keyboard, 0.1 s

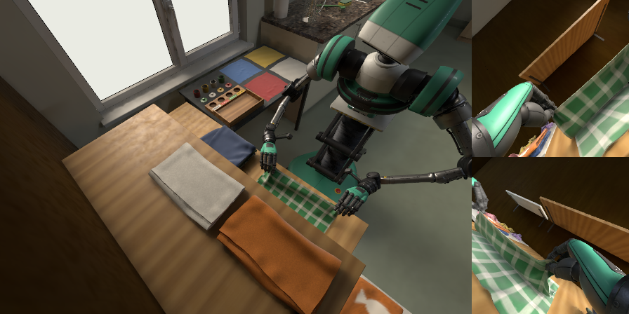R 119 870 536, -8 62 -78, -7 -78 -62, 0, tips 17 52 123, 22 63 126, 3 45 125, -13 47 121, -28 49 109. L 375 866 335, -64 49 -59, 48 86 19, 0, tips 13 -49 122, 22 -52 126, 2 -51 128, -12 -47 122, -28 -49 109. Base. Camera 949, -5 81 58, 100 6 0

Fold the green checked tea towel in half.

R> d2 f4 w3 L> d2 f4 w4 l1
